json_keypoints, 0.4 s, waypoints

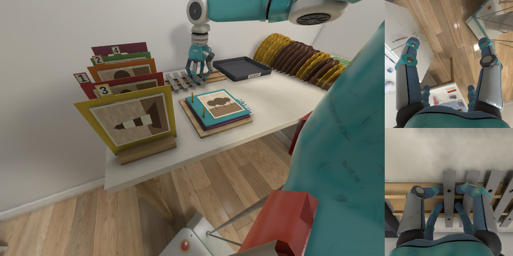R 496 -456 -1, 0 0 -100, 92 39 0, 40, tips 0 -27 123, 27 0 123, 0 27 123, -27 0 123. L 344 467 347, 0 1 -100, 0 -100 -1, 126, tips 0 73 123, 73 0 123, 0 -73 123, -73 0 123. Base. Head -45 46. Camera 133 -57 247, 49 -49 -72, -71 -71 0
{"right": {"points": [496.2, -456.8, 118.9, 468.3, -467.9, -1.1, 523.7, -444.8, -1.1], "thumb": [0.0, -26.8, 123.2], "index": [27.0, 0.0, 122.9], "middle": [0.0, 26.6, 123.2], "ring": [-26.6, 0.0, 123.2]}, "left": {"points": [344.1, 465.8, 466.6, 343.8, 393.7, 346.0, 343.6, 539.8, 347.2], "thumb": [0.0, 72.7, 123.1], "index": [72.8, 0.0, 123.1], "middle": [0.0, -72.8, 123.1], "ring": [-72.8, 0.0, 123.1]}, "base": [0.0, 0.0, 0.000], "head": [-0.786, 0.801]}

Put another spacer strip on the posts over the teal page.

{"right": {"points": [496.2, -456.9, 119.2, 473.8, -465.4, -0.9, 518.3, -447.1, -0.8], "thumb": [0.0, -20.5, 123.2], "index": [21.0, 0.0, 122.9], "middle": [0.0, 20.3, 123.3], "ring": [-20.3, 0.0, 123.2]}, "left": {"points": [344.3, 466.8, 466.0, 344.2, 393.8, 345.9, 344.2, 539.9, 346.0]}, "base": [0.3, -0.1, 0.001], "head": [-0.784, 0.801]}
